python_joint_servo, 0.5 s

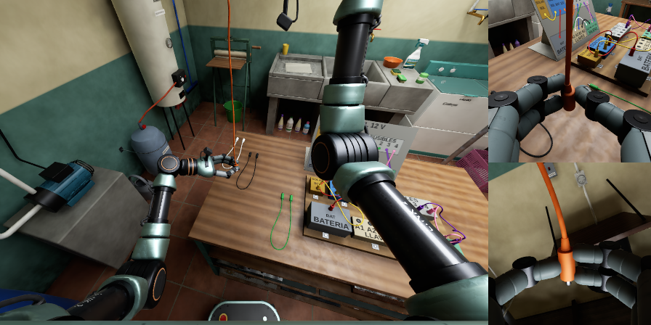R joints 75 -7 78 72 -88 -96, 601 39 729, 18 98 -9, -92 20 34, 8, tips 0 -15 129, 12 10 130, -12 10 130. L joints 18 2 89 68 -79 22, 581 36 228, 29 -90 -31, -95 -31 0, 7, tips 0 12 145, 12 -10 146, -12 -13 146. Torso joints 837. Base. Head 0 48. Camera 134 0 747, 67 0 -74, 0 -100 0
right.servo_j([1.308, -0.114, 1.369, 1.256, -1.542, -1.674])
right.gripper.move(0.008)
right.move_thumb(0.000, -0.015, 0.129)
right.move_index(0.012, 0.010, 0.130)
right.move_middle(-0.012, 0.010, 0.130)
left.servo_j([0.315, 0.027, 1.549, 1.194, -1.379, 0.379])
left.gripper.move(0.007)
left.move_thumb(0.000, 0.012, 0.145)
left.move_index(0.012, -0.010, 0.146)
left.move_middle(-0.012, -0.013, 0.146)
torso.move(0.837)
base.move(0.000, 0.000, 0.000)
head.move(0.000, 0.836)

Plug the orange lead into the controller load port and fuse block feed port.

right.gripper.move(0.000)
right.move_thumb(0.000, -0.003, 0.123)
right.move_index(0.012, -0.002, 0.123)
right.move_middle(-0.012, 0.000, 0.125)
left.gripper.move(0.000)
left.move_thumb(0.000, 0.001, 0.140)
left.move_index(0.012, -0.003, 0.143)
left.move_middle(-0.012, -0.005, 0.144)
